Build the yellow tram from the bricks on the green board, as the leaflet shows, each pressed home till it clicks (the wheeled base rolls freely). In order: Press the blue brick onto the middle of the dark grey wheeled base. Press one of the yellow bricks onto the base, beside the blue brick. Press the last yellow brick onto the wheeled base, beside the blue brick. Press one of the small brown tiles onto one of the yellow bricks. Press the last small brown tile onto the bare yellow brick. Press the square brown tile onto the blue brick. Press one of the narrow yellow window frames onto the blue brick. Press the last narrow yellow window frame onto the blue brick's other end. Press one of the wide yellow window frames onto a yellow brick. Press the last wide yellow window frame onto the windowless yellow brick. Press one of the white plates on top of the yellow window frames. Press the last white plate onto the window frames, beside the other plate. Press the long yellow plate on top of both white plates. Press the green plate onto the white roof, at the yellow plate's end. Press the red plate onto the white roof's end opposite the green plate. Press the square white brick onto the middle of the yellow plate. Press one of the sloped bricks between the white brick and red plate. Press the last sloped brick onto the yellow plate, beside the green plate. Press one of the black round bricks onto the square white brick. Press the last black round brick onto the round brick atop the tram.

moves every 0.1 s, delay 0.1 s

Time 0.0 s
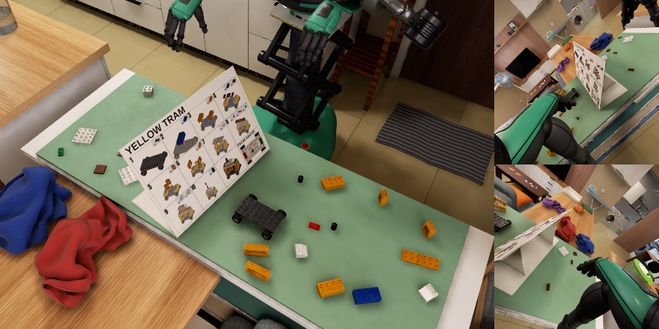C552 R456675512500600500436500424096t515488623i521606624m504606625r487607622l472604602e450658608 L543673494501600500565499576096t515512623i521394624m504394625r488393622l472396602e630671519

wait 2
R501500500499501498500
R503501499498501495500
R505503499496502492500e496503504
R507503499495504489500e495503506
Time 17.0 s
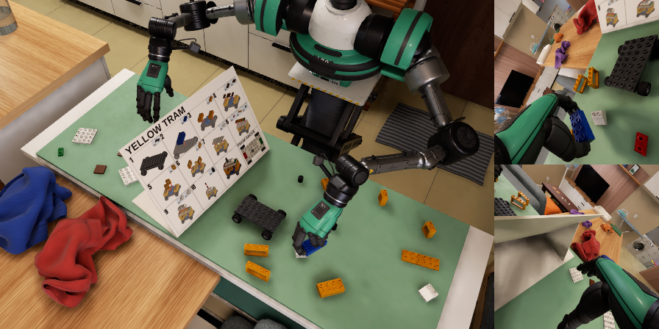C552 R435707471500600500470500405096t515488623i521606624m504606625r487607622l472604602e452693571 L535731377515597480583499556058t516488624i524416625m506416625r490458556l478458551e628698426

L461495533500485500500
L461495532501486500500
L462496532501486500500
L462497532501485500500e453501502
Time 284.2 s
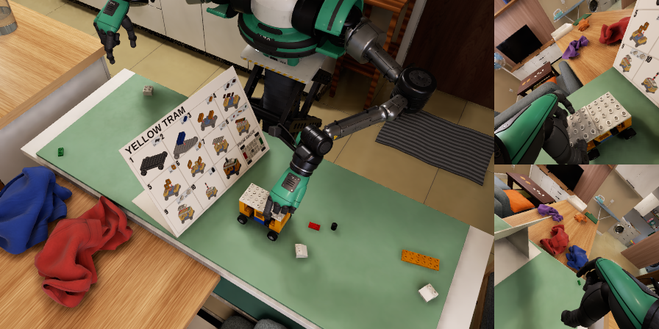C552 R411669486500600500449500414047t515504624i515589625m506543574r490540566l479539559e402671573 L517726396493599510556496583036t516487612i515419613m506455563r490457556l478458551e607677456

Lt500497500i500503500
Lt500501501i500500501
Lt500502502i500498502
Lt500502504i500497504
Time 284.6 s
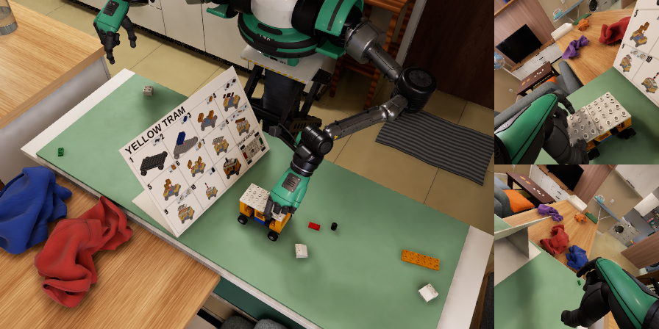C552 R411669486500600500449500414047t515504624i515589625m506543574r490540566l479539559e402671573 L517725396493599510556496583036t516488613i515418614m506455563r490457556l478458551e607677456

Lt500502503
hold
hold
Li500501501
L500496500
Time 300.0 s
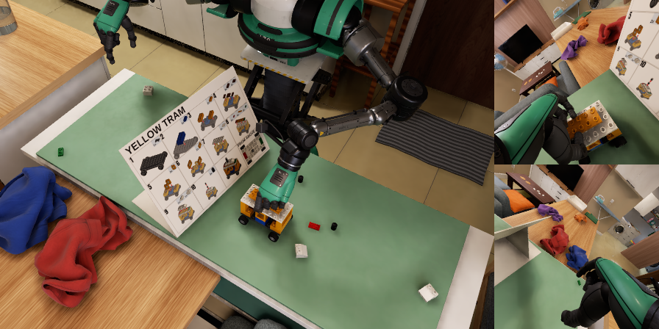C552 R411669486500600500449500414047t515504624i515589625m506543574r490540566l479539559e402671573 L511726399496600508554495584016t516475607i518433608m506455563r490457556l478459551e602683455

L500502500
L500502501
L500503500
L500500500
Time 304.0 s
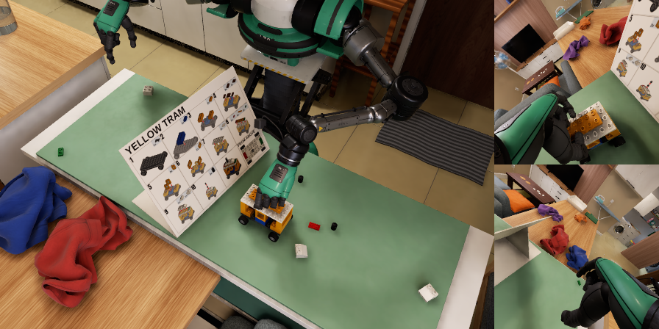C552 R411669486500600500449500414047t515504624i515589625m506543574r490540566l479539559e402671573 L510723401497600506553496585014t517474607i518433608m506457574r490460566l479461560e601682454

L493500506496501498500i500504500
L493500506496501498500t500498500
L493500505497501498500t500497500
L495501503498501499500
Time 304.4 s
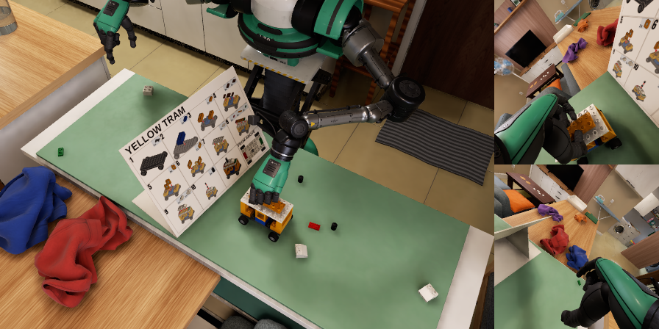C552 R411669486500600500449500414047t515504624i515589625m506543574r490540566l479539559e402671573 L507723403500600501554499584010t517471607i518437608m506457574r490460566l479461560e600683453

L498504502t500499499i500503499m500500499r500500499l500500499
L500507501i500501500m499500500r499500500l500500499
L501508500t500499499i500503499r499500500
L501508500t500499500i500499500m500500501r500500501l500500501
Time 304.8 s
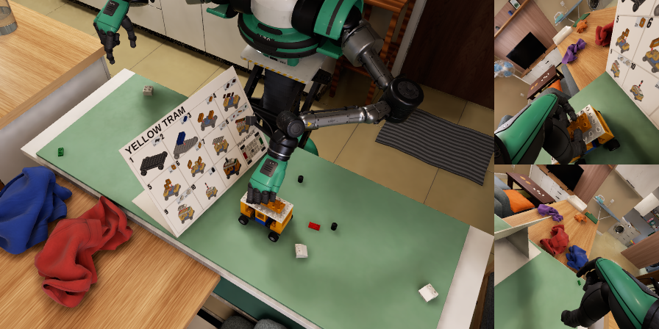C552 R411669486500600500449500414047t515504624i515589625m506543574r490540566l479539559e402671573 L506725403500600500555500584007t517470606i518439607m506457574r490460566l479461559e599684454

L501511500t500499500i500498501
L501514500
L501516500t500500502
L501518500t500500502i499499502
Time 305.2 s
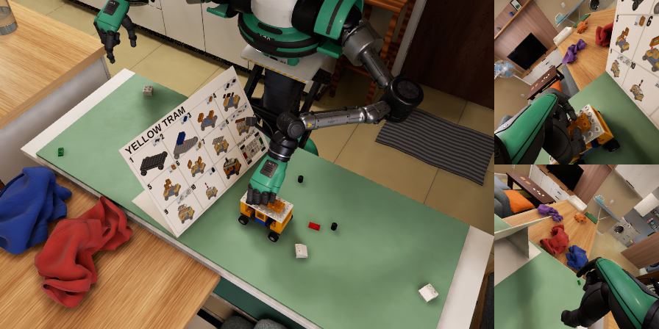C552 R411669487500600500449500414047t515504624i515589625m506543574r490540566l479539559e402671573 L506726403499600499555501584005t517468604i518438605m506457574r490460566l478461560e600684454

L501520500t501497501i500503501m500500498r500500498l500500498
Lt501494500i500506500m500500497r500500497l501500497
Lt501494499i501507499m500500497
L502516499t501494500m500500497r500500497l501499497
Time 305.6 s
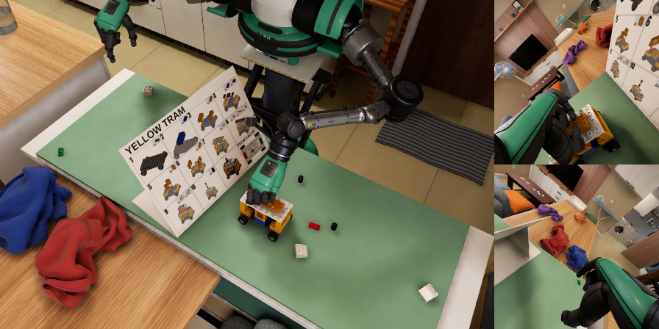C552 R411669487500600500449500414047t515504624i515589625m506543574r490540566l479539559e402671573 L505726403499600498555502584000t517463601i519440604m506457572r490460564l479461557e600685454

L503511501l501500498
L503504502t501502503i500502502m500500499r500500499l500500499
L503498502t500507505i499497504m500500502r500500502l500500502
L502494502t499511506i498493505m500501503l500501502
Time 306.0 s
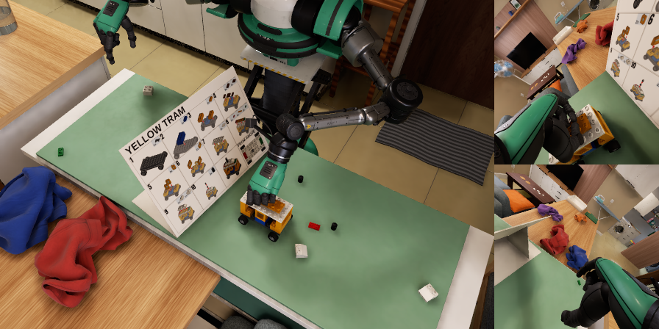C552 R411669486500600500449500414047t515504624i515589625m506543574r490540566l479539559e402671573 L506726403500600500554500584000t518462603i519442604m506457570r490460563l479461556e599684454

L502493500t499508504i499495504m500500502r500500502l500500502
L507494496t500503501m500500502r500500502l500500502
L513496491
L516498490m500499502
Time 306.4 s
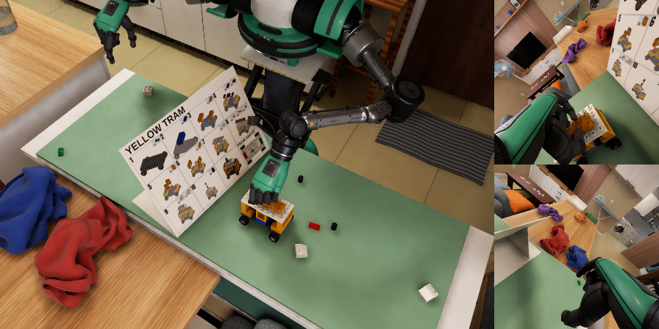C552 R411669486500600500449500414047t515504624i515589625m506543574r490540566l479539559e402671573 L509723401501600500554500584007t518469606i518437608m507457573r490460565l479461559e601683454

L514499491
L508501495
L503504498
L501506500
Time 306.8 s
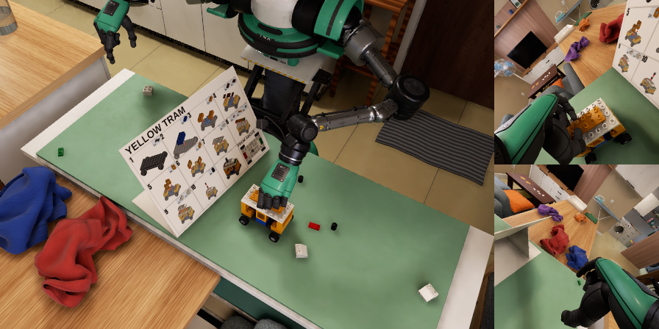C552 R411669486500600500449500414047t515504624i515589625m506543574r490540566l479539559e402671573 L513724399501600500555500584007t518469606i518437608m507456574r490460566l479461559e603683455

L500506500
L500508500
L500510500
L501513500e500499500
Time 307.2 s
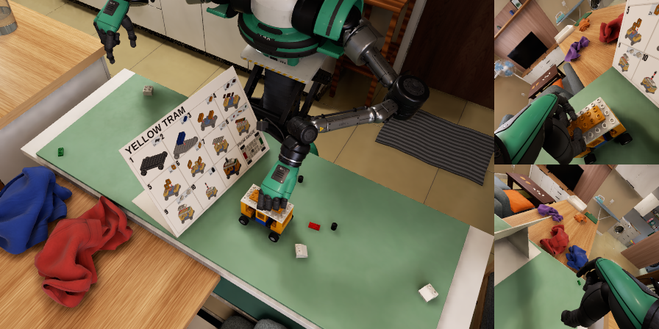C552 R411669487500600500449500414047t515504624i515589625m506543574r490540566l479539559e402671573 L513725399500600499555501584006t518468605i518438607m507456574r490460566l479461559e603683455

L501515500
L501517500t499501503i499499502
L501520501t500500502i500500501m500500499
L501522500t500497500i500503500m500500497r500499498l500500498
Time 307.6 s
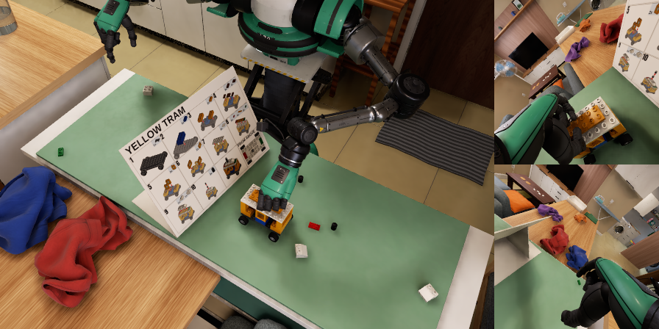C552 R411669487500600500449500414047t515504624i515589625m506543574r490540566l479539559e402671573 L512726399499600499554502584005t517467604i518438606m507456574r490460566l479461559e604682456

L502523500t501494499i501506499r500500497
L501523499t501494500i501507499m500500497l501500497
L502521500m500500497r500500497
L502516501m500500497r500500497l501499498
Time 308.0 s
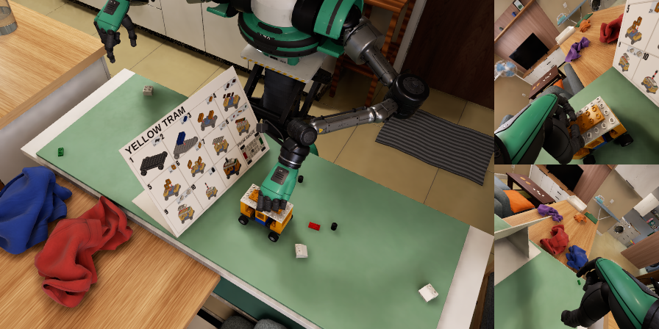C552 R411669487500600500449500414047t515504624i515589625m506543574r490540566l479539559e402671573 L512727398499600498554502584000t518461600i519441602m507456570r490460563l479461556e603683455

L503511502t501500504i500503503m500500497l501499498
L503506503t501502504i500502503m500500497r500500497l500500498
L503502503t500504504i499501503m500500497l500500498
L502502503t500506504i499499503m500500497r500499497l500500498
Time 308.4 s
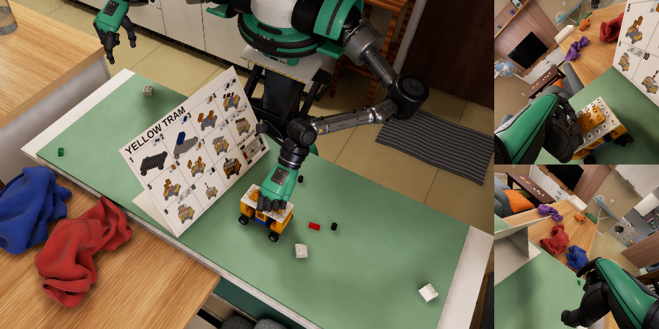C552 R411669486500600500449500414047t515504624i515589625m506543574r490540566l479539559e402671573 L512726398500600500554500584000t518460602i519442604m507456567r491460559l479460554e603683455

Lm500499498
Lt500505502i500498502r499498500l500499500
Lm500500502r499499502l500499501
Lt500504502m500501504r500500503l500500502
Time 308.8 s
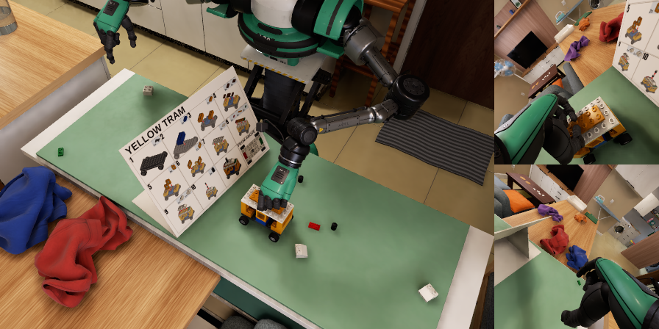C552 R411669487500600500449500414047t515504624i515589625m506543574r490540566l479539559e402671573 L513726399500600500554500584002t518464604i519440606m507455565r490458559l479459553e604682455

Li499499502m500501504r500501503l500501503
Lm500500504r500501503
L501504501l501501502
L500502500m500500503r500500502l501500502
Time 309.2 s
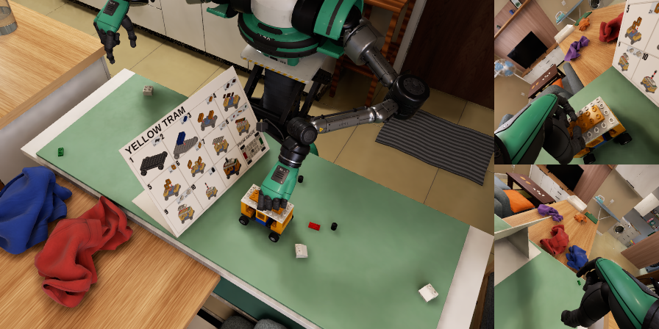C552 R411669487500600500449500414047t515504624i515589625m506543574r490540566l479539559e402671573 L513726399500600500554500584003t518466605i518439606m507456570r490460562l478461556e604682455

L500499499t500502501i500499501r500500502
L500495500
L500490500l500500501
L503485500t500501500i500499500m499500502r500500502l500500502
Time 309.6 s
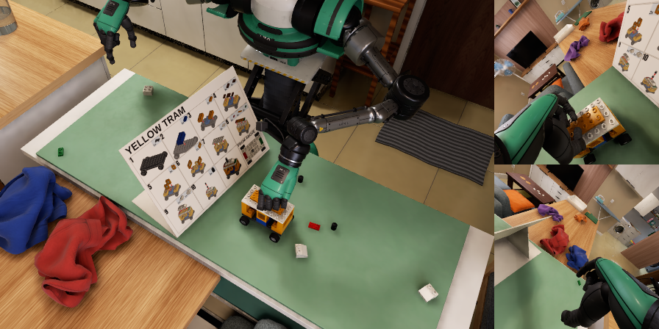C552 R411669486500600500449500414047t515504624i515589625m506543574r490540566l479539559e402671573 L513724398501600500554500584005t518467606i518439607m507456572r490460564l479460558e603682455

L507482500500499500500
L506487500m500500502
hold
L500500500
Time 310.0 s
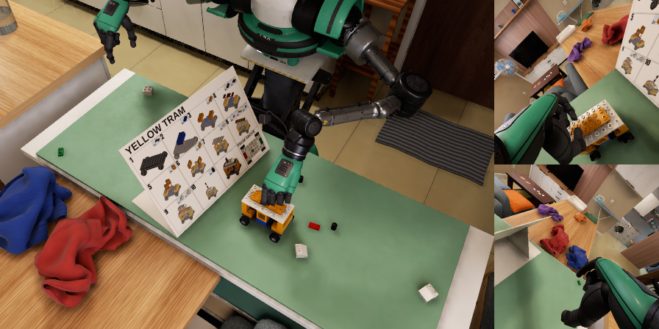C552 R411669486500600500449500414047t515504624i515589625m506543574r490540566l479539559e402671573 L515718398501600500554500584006t518468606i518438607m506457574r490460566l479460559e604680455

L500500500
L503493500
L507484500500499500500
L518476499500497500500
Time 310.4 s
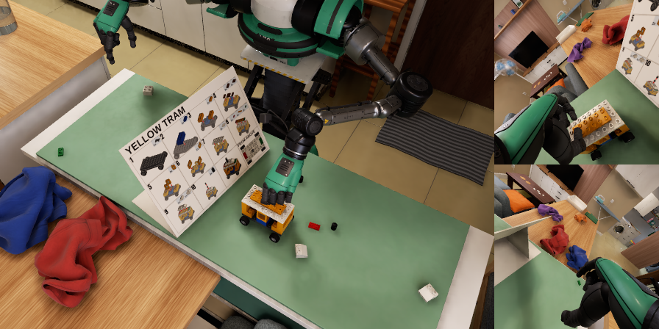C552 R411669486500600500449500414047t515504624i515589625m506543574r490540566l479539559e402671573 L516715398501600500553500585006t518468606i518438607m507457574r490460566l479460559e605679456

L530471498500496500500
L539469497500495500500
L544469497500494500500
L545469497500494500500
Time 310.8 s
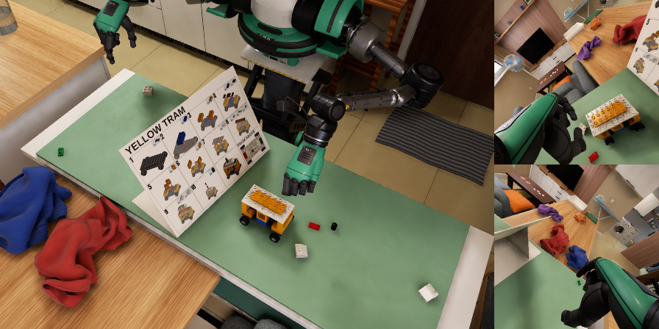C552 R411669486500600500449500414047t515504624i515589625m506543574r490540566l479539559e402671573 L532703397500600500547500588006t518468606i518438607m507457574r490460566l479460559e614674461

L545469496500494500500
L542472497500495500500
L538475497501495500500
L530480497501496500500
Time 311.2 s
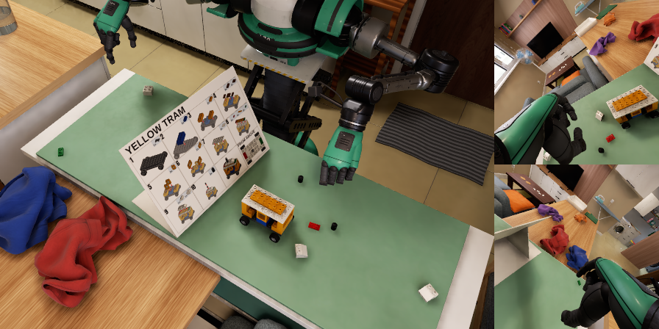C552 R411669486500600500449500414047t515504624i515589625m506543574r490540566l479539559e402671573 L550690395500600500539500592006t518468606i518438607m507457574r490460566l479460559e623668469

L521485498500497500500
L511491499
L505497500
L501500500
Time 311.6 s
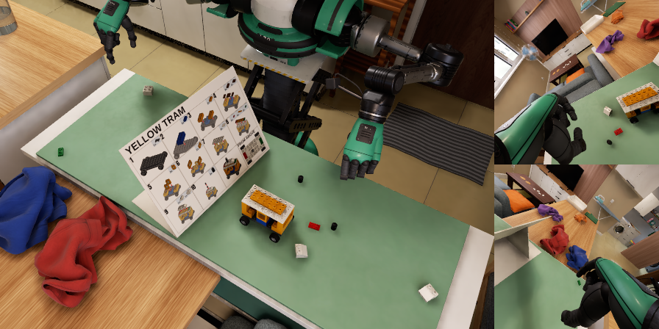C552 R411669486500600500449500414047t515504624i515589625m506543574r490540566l479539559e402671573 L556686395500600500537500593006t518468606i518438607m507457574r490460566l479460559e625667471

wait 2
Rt500499500i500501500
Rt500495500i500506500
Rt500489500i500512500
Rt500486499i500514499
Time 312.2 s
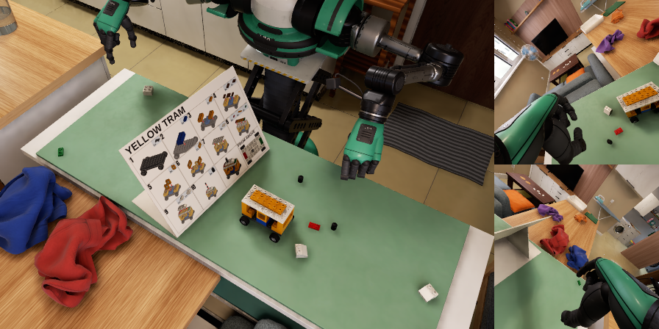C552 R411669486500600500449500414051t515502624i515593626m506543574r490540566l479539559e402671573 L556686395500600500537500593006t518468606i518438607m507457574r490460566l479460559e625667471

Rt500488498i500510498
hold
hold
Rt500499500
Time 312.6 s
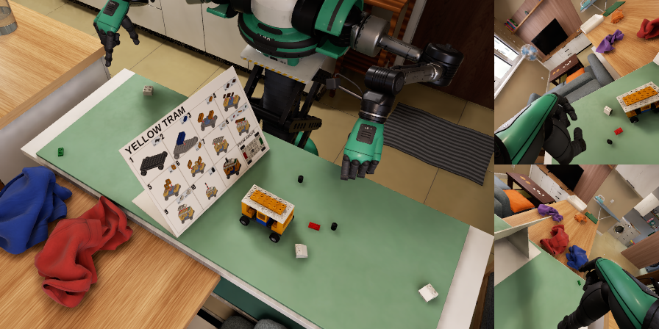C552 R411669486500600500449500414071t515488623i515606624m506543574r490540566l479539559e402671573 L556686395500600500537500593006t518468606i518438607m507457574r490460566l479460559e625667471

hold
hold
hold
R500502500e500504498 L500503500
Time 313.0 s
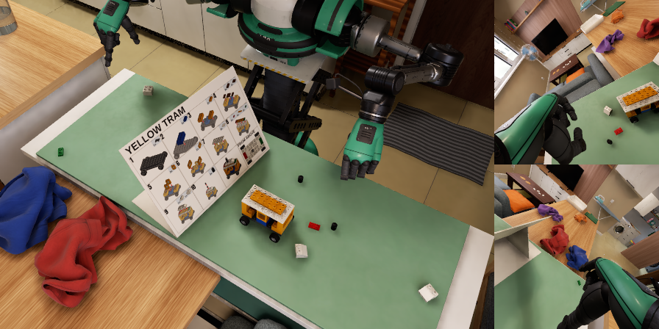C552 R411669486500600500449500414072t515488623i515606624m506543574r490540566l479539559e402671573 L556686395500600500537500593006t518468606i518438607m507457574r490460566l479460559e625667471

R500508499e499512495 L500508499e499507498
R500515499e498521492 L499515499501500499500e499515497
R499520499e497528490 L499520499e499521497
R499524498501500499500e496532490 L499523499e500523499
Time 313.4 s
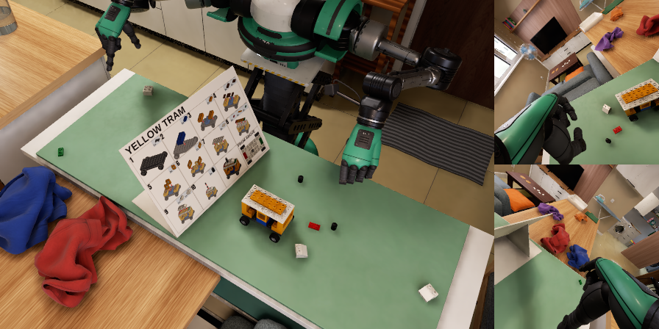C552 R411675486500600500449500414072t515488623i515606624m506543574r490540566l479539559e402679570 L555692394501600501537499593006t518468606i518438607m507457574r490460566l479460559e624673470

R499528499e496534491 L500528500e502523500
R500528500e496534492 L500528500e502521501
R500524500e496530492 L500524500e501519501
R500521500e496527492 L500521500e500517500
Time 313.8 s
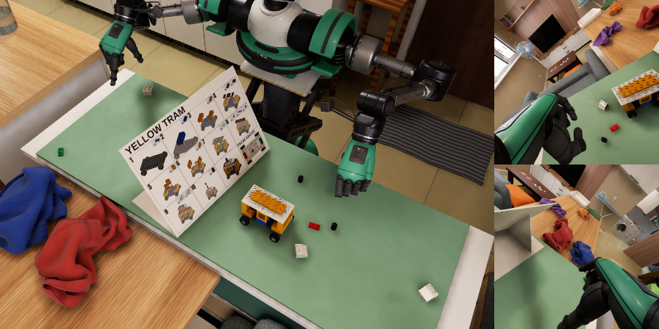C552 R411687486501600501449501414072t515488623i515606624m506543574r490540566l479539559e400694567 L555705394501600501537499593006t518468606i518438607m507457574r490460566l479460559e625682470

R500519500e496525491 L500519500e500516500
R500520500e496526491 L500519500e500515500
R500519500e495525491 L500518500e500515501
R500521500e495527490 L500521501501500500500e500515501
